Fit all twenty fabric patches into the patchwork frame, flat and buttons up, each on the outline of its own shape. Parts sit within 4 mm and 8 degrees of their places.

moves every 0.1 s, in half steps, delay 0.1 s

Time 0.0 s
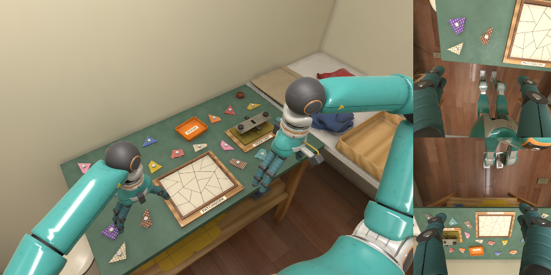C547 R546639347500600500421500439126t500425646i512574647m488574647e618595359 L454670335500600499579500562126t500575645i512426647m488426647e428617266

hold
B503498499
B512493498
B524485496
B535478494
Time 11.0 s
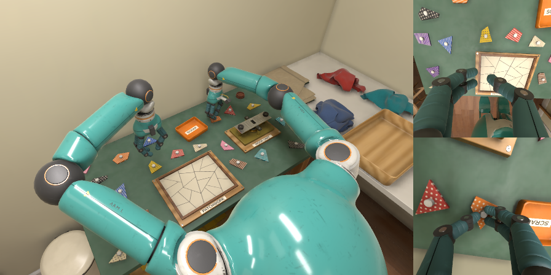C547 R504714483497600495440494420006t500488644i512511646m488511645e565651439 L452671393500600499583500556016t500517645i512484646m488484646e423618324

R486478416499436502500t500501500i500498500m500499500 L452542432499514502500
R482490395497418500500 L447548426499516502500
R482494385498410499500e520488504 L445552425500516503500
R484492384500412500500t500502499i500497499m500498500 L445552425500514503500
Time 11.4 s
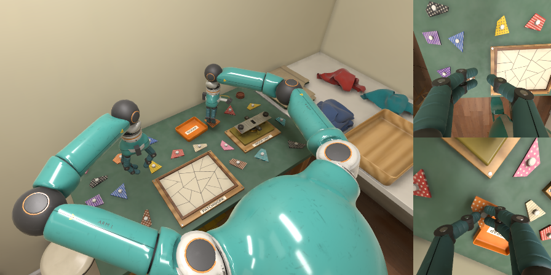C547 R502707465499600495483494402005t500489644i512511646m488511645e572648441 L442680377499600499588501547016t500517645i512484646m488484646e416622308

R482492382497412500500t500503499 L448554424497514503500
R482494385497412500500i500496499 L448556427497514503500
R480496386497410500500 L447558429499514502500
R481498390498414499500t500502500i500497499 L449558430499514502500
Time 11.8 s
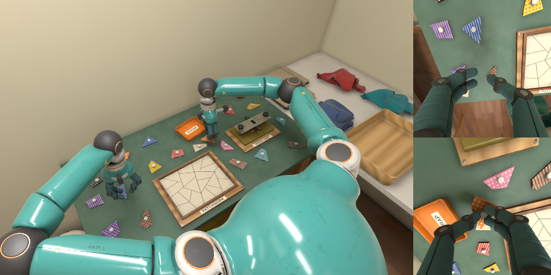C547 R499705439502600496549495413004t500489644i512511646m488510646e573646441 L430692360497600499593504537016t500517645i512484646m488484646e414627289

R485502398498424499500 L455556435499514502500
R489508419498438499500 L462550446499512502500
R494520454498464499500t500503499 L472540462499508502500
R497528485499488502500i500497499 L482528475499504502500
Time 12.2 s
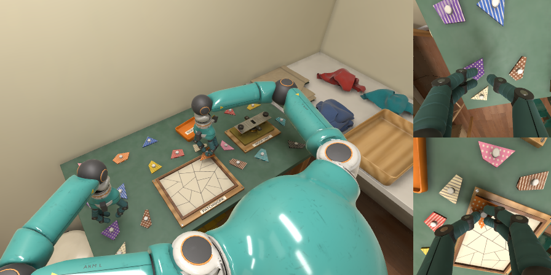C547 R496706418505600498588495454004t500489645i512511646m488510646e566647439 L420704346496600498596504527016t500517645i512484646m488484646e416629275

R500522500 L493514489
hold
L500500500500500500500
hold
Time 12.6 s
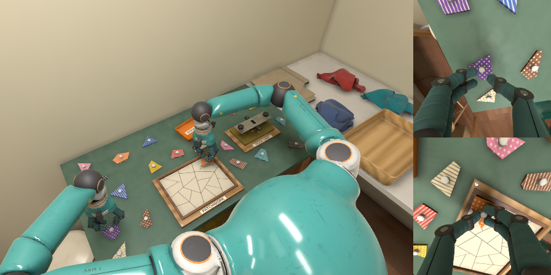C547 R496709416504600498591495459004t500489645i512511646m488510646e565649439 L418707343495600498597505525016t500517645i512484646m488484646e416630272

L500504500
R501502496500504500500 L500524500
R501504493500506500500 L500542500
R499506494500504500500 L500544500
R501508498 L500536500t500497500i500503500m500503500e497502510
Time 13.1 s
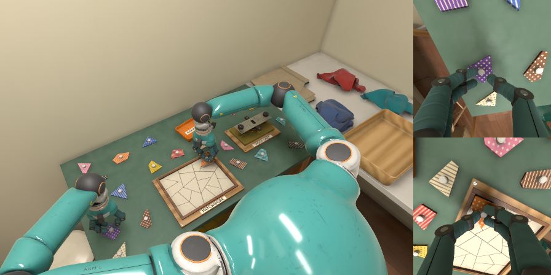C547 R496710415504600497590495456004t500489645i512511646m488510646e565650439 L418712343495600498597505526016t500517645i512484646m488484646e416631273

R500510500 L500524500t500496500i500504500m500504500
R502508501 L502512501
R500506503 L500512497t500497501i500504500m500504500
Lt500501501i500501500m500501500
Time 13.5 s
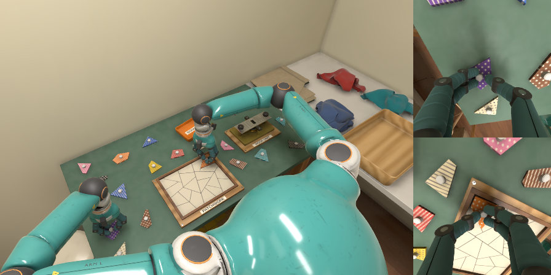C547 R496712415504600497590495456004t500489645i512511646m488510646e565651439 L418717343495600498597505525010t500513644i512486646m488486647e415631275

R499502502 Lt500498499i500504498m500504498
Ri500498499 Lt500497499m500505498
R499498502t500501500i500499500 Lt500496499i500505498
Rt500499500i500501500m500501500
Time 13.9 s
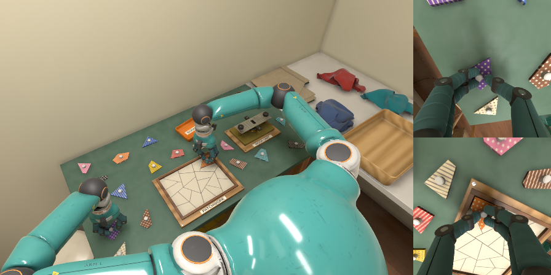C547 R497712415504600497590495456004t500489645i512511646m488510646e566651439 L418717343496600498597505525009t500512644i512487646m488487646e415631275

Rt500497500i500502500m500502500
Rt500496500i500504500m500504500
hold
Rt500497500m500503500
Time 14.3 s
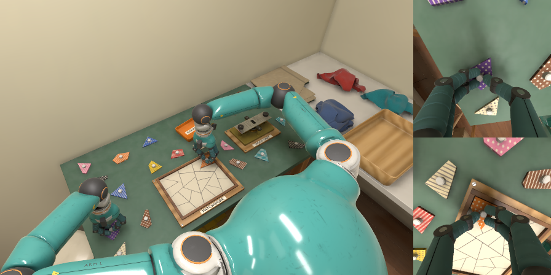C547 R497712415504600497590495456008t500486645i512513646m488511646e566651439 L418717343495600498597505525004t500510643i512489646m488488646e415631275

R500498500m500502501 L501506498
R498490499i500501500m500502501 L501490498
R500480500501502498500 L506472499500498500500
R506472508500508500500m500501500 L528462513500490500500t500497499m500503499
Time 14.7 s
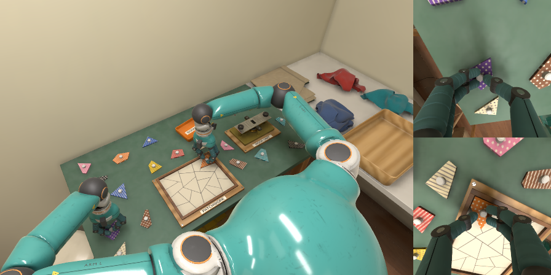C547 R496711415504600497590495456014t500484645i512515646m488515646e566650439 L418716343495600498597505525005t500511644i512489646m488489646e415631275

R516468518500516500500m500501500 L560466528500482500500
R531468535500530500500e539474509 L585476541500474500500
R542470547500540500500 L600484548500468500500
R550470553499546502500 L605488552500468500500
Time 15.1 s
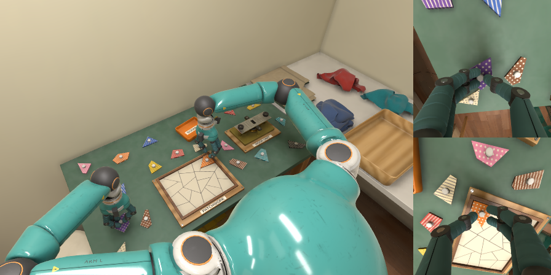C547 R500704419504600497583495444015t500484645i512516646m488516646e570646440 L430709348495600497592505538005t500511644i512489646m488489646e414630281

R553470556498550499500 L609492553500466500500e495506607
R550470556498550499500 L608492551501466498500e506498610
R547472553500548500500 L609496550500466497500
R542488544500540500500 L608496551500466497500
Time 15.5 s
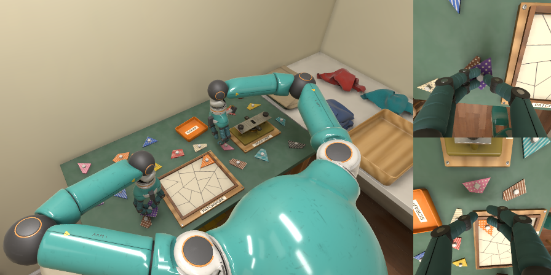C547 R511698431503600495558494418015t500484645i512516646m488516646e584642442 L453707360496600496581506559005t500511644i512489646m488489646e413631303

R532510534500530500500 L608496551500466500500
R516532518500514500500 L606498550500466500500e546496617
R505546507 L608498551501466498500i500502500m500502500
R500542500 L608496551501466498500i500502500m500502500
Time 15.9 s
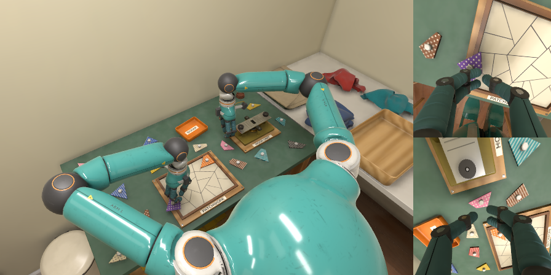C547 R517699439501600494538494408015t500484645i512516646m488516646e591642442 L477706371497600495563506577000t500508643i512491645m488491645e421631330

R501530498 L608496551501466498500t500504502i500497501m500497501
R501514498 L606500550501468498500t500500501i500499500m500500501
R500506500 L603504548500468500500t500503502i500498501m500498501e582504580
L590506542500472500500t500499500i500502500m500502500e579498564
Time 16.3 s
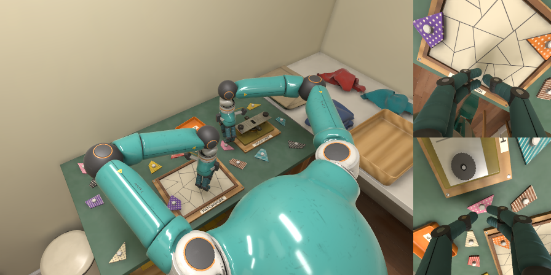C547 R517706439502600494538494408015t500484645i512516646m488516646e592645442 L500706383498600495542506591002t500510644i512491645m488491646e437632352

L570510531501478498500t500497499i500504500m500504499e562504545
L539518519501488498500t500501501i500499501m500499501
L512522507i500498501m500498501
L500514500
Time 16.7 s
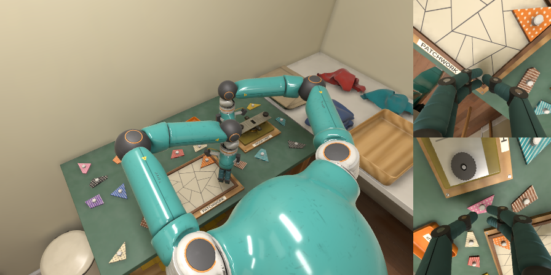C547 R517706439501600494538494408015t500484645i512516646m488516646e591646442 L515708390498600494527506596000t500508644i512493646m488493646e450633363

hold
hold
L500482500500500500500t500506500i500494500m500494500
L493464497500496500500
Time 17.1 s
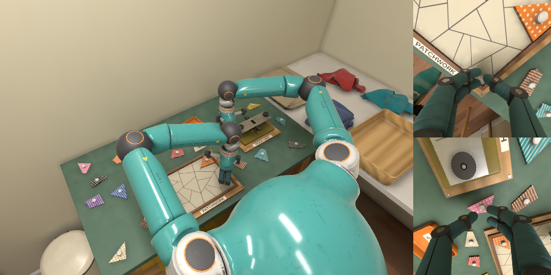C547 R517706439501600494538494408015t500484645i512516646m488516646e591646442 L515710390499600494527506596003t500511645i512490646m488490647e450634363

L461462481500484500500
L425470465500470500500m500497500
L403478455500460500500t500501500
L395484451500456500500
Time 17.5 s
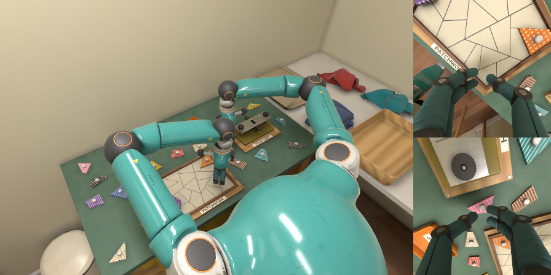C547 R517706439501600494538494408015t500484645i512516646m488516646e592646442 L510704387499600495518505598014t500516645i512485646m488485647e442630356

L394492450499454502500e422484403
L393496451499454502500e431488398
L399500454499458502500e440496397
L409506457500462500500e453502402
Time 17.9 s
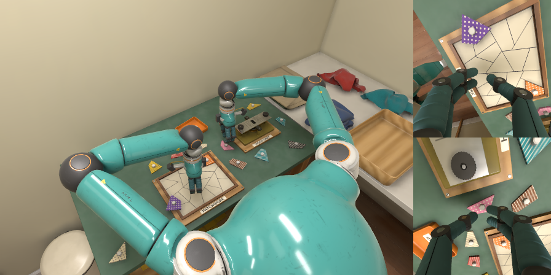C547 R517706439501600494538494408015t500484645i512516646m488516646e592646442 L487701376501600495484505599016t500517645i512484646m488484647e425627335

L433512469498472499500e468502425
L457510480499482502500
L479506491499490502500
hold
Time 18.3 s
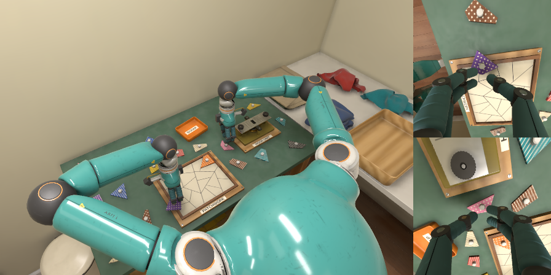C547 R517706439501600494538494408015t500484645i512516646m488516646e591646442 L469702367502600495459505591016t500517645i512484646m488484647e417627318

hold
hold
L500520500
L500540500
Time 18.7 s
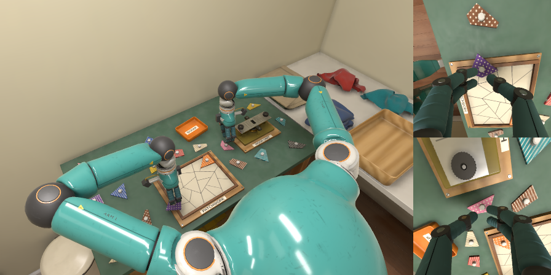C547 R517706439501600494538494408015t500484645i512516646m488516646e591646442 L468703367502600495458506590016t500517645i512484646m488484647e417627317

L500544500500498500500
L500536503t500496500i500504500m500504500
L502524501t500495500i500505500m500505500
L500514500t500495500
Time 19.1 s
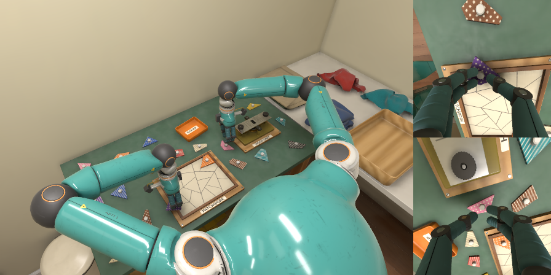C547 R517706439501600494538494408015t500484645i512516646m488516646e591646442 L468712367502600495457506590013t500515646i512486647m488486647e417632319

Lt500499499i500501499m500501499
Lt500496498i500503498m500502498
Lt500495498i500504498m500503498
L501498498
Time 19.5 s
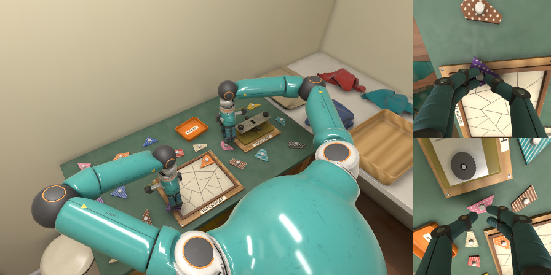C547 R517706439501600494538494408015t500484645i512516646m488516646e591646442 L468712367502600495457505590006t500511644i512488646m488489645e417633319

L501468498i500504499
L500438500
L500452500
L500484500i500504499m500503500
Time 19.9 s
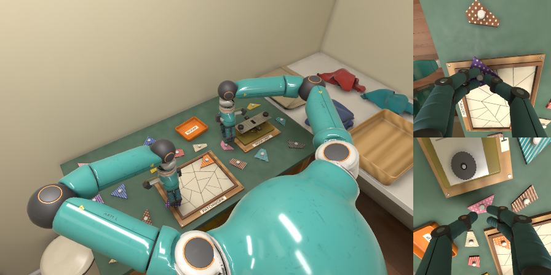C547 R517706439501600494538494408015t500484645i512516646m488516646e591646442 L468704367502600495457505590005t500510644i512488646m488489645e417630318

hold
Lt500496499
L503498500
L516494508500496500500i500504499
